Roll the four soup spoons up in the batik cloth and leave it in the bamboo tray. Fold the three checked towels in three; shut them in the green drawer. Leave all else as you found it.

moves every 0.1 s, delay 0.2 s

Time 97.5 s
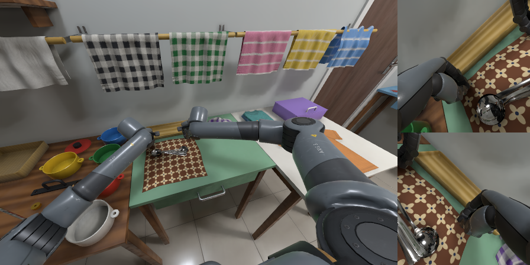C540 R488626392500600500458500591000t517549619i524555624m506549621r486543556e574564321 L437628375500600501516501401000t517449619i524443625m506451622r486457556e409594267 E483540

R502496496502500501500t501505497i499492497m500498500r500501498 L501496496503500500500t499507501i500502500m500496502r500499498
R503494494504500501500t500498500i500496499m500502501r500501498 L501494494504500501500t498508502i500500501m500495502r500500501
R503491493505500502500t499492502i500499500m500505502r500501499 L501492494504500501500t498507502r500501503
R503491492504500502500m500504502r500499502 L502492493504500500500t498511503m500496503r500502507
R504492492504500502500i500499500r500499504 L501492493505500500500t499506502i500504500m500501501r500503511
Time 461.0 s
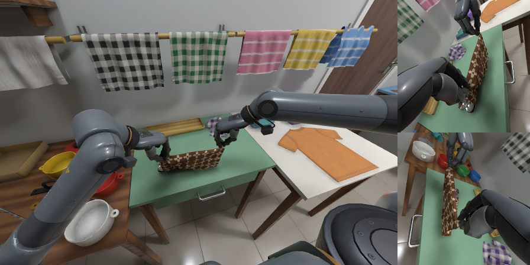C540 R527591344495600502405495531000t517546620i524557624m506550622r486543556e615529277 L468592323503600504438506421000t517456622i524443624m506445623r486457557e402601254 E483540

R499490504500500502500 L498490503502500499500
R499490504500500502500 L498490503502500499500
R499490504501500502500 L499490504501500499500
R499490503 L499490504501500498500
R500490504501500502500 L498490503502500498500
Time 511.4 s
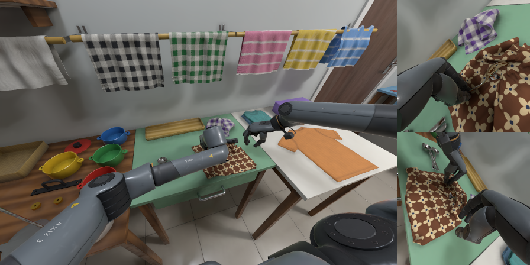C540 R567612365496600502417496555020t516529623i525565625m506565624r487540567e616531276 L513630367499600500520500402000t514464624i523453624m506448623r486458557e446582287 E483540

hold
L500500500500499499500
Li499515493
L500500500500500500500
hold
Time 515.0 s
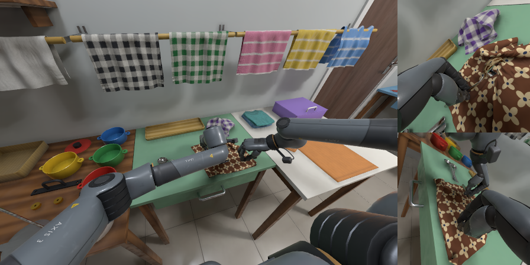C540 R557626352484598507410482539000t517540623i524551625m506550624r487541561e616532276 L513630367500600500521500402000t515463624i524451624m506448624r486457557e446583287 E483540

R500504499e500502502 L500499499
Re502503499
hold
hold
hold
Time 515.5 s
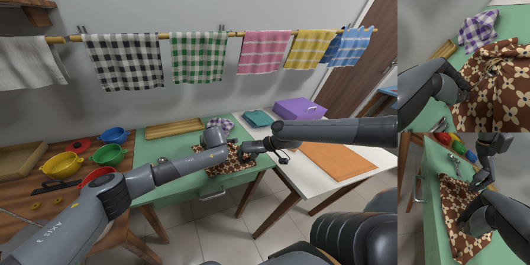C540 R557629352487599505409486540000t517540623i524551625m506550624r487541561e615532279 L513630367500600500521500402000t515463624i524451624m506448624r486457557e446583287 E483540

hold
R500500500i500498499
R500502500
R499504500
R499504500
R499503500t501505499i500496499m500499500 Lt506470487i499517492
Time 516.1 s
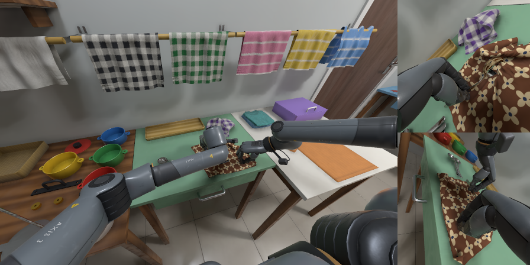C540 R557630352487599505409486540000t517540623i524552625m506550624r487541561e615532280 L513630367500600500521500402000t515463624i524451624m506448624r486457557e446583287 E483540

Rt501511497i499492498m500496498
Rt502517493i499489496m500493496r500501498
hold
Ri499489496r500501497
R500503499m500494497
Rr500501498 L499500501
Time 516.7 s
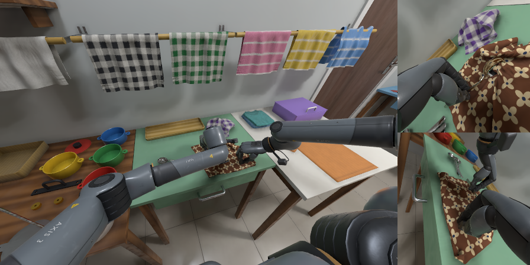C540 R556631352487599505409486540000t516543622i524551625m506549623r487542560e614532281 L513630367500600500521500402000t515463624i524451624m506449624r486457557e446583287 E483540

R500504500t503515494 L499499502
R500504500r500500499 L498499504
L498499505
L497499506
L497498506
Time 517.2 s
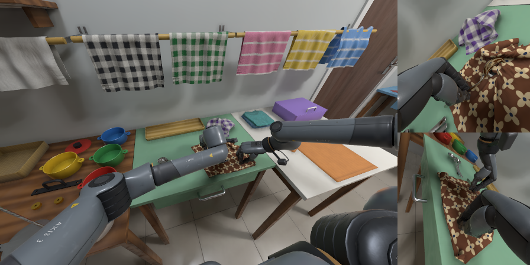C540 R556631352487599506409486540000t516543622i524551625m506549623r486543557e614532281 L513630368500600500521500402000t515463624i524451624m506449624r486457557e446582288 E483540

L497498505
L497499505
L497499506
L498499506
L498499505
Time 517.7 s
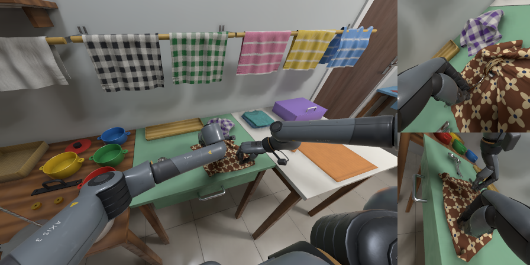C540 R556631352487599506409486540000t516543622i524551625m506549623r486543557e614532281 L511629370500600500521500402000t515463624i524451624m506449624r486457557e446582288 E483540

L498499505
L497499506
L497498506
L497498505
L498499504
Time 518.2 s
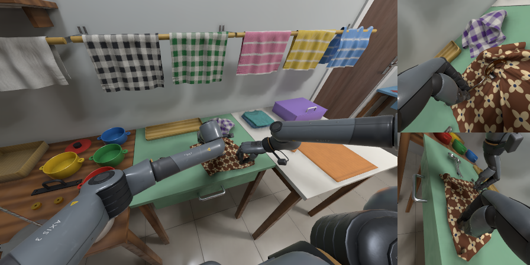C540 R556631352487599506409486540000t516543622i524551625m506549623r486543557e614532281 L510629373500600500520500402000t515463624i524452624m506448624r486457557e447581288 E483540

L498500504
Le499496502
L499500502
hold
hold
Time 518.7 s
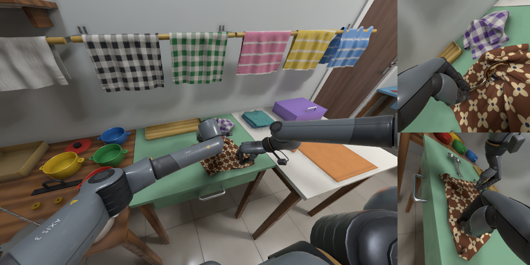C540 R556631352487599506409486540000t516543622i524551625m506549623r486543557e614532281 L509628375500600500520500402000t514464624i524452624m506448624r486457557e447579289 E483540

hold
hold
L500501502
hold
Lt508470487m500514492
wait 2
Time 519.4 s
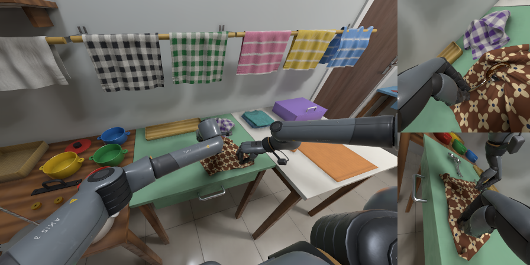C540 R556631352487599506409486540000t516543622i524551625m506549623r486543557e614532281 L509628375500600500520500402000t514464624i524453624m506448624r486457557e447579289 E483540

hold
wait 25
L499500502
L498500503
L498500503
L497500504
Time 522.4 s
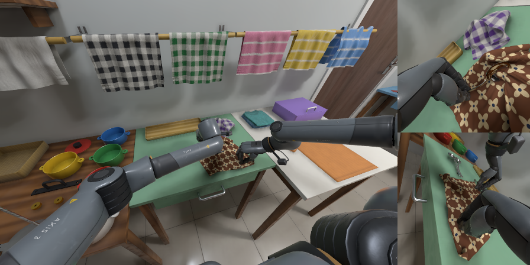C540 R556631352487599506409486540000t516543622i524551625m506549623r486543557e614532281 L509628375500600500520500402000t515464624i523453624m506448624r486457557e447579289 E483540

L497500504
L497500504
L497500504
L497500504
L497500504
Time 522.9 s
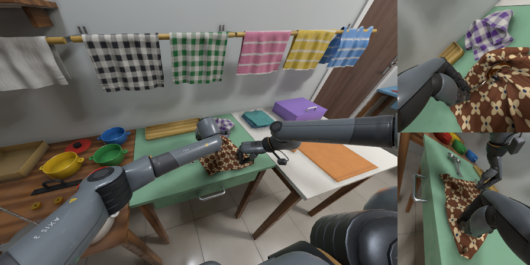C540 R556631352487599506409486540000t516543622i524551625m506549623r486543557e614532281 L507628377500600500520500402000t515464624i523453624m506448624r486457557e447578289 E483540

L497500504
L497500504
L497500504
L498500504
L498500504
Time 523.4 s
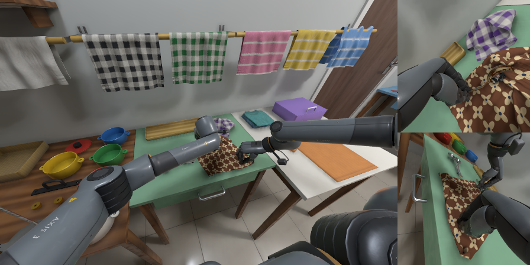C540 R556631352487599506409486540000t516543622i524551625m506549623r486543557e614532281 L506627378500600500520500402000t514464624i523454623m506448624r486457557e447578289 E483540

L498500503
hold
Lt509468487i499513493
hold
R500505499
